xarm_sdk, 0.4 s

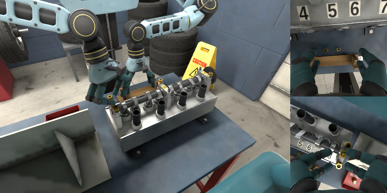R 444 -113 176, 27 12 -96, 41 -91 0, 26, tips 19 -21 109, 19 21 109, -19 21 109, -19 -21 109. L 307 32 90, 12 -1 -99, -9 -100 0, 98, tips 19 57 131, 19 -58 132, -19 -58 132, -19 57 132. Base. Camera 796 -202 509, -66 35 -66, 48 88 0
right.set_servo_cartesian([444.2, -113.4, 175.8, -179.9, -17.1, 24.0])
right.set_gripper_position(197)
right.move_thumb(18.6, -21.2, 109.3)
right.move_index(18.6, 20.9, 109.4)
right.move_middle(-18.6, 21.3, 109.1)
right.move_ring(-18.6, -21.1, 109.0)
left.set_servo_cartesian([307.3, 32.0, 89.9, -180.0, -6.7, -5.0])
left.set_gripper_position(746)
left.move_thumb(18.6, 56.5, 131.3)
left.move_index(18.6, -57.7, 131.6)
left.move_middle(-18.6, -58.3, 131.6)
left.move_ring(-18.6, 57.3, 131.7)
base.move(0.0, 0.0, 0.0)

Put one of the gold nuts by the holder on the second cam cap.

right.set_servo_cartesian([444.2, -113.6, 175.8, -179.9, -17.1, 24.1])
right.set_gripper_position(198)
right.move_thumb(18.6, -20.6, 109.1)
right.move_index(18.6, 21.0, 109.3)
right.move_middle(-18.6, 21.3, 109.3)
right.move_ring(-18.6, -21.0, 108.9)
left.set_servo_cartesian([315.8, 33.7, 74.3, -180.2, -11.1, 2.3])
left.set_gripper_position(507)
left.move_thumb(18.6, 38.9, 122.2)
left.move_index(18.6, -42.1, 127.5)
left.move_middle(-18.6, -42.2, 127.4)
left.move_ring(-18.6, 41.4, 126.5)
base.move(0.1, 0.0, 0.0)
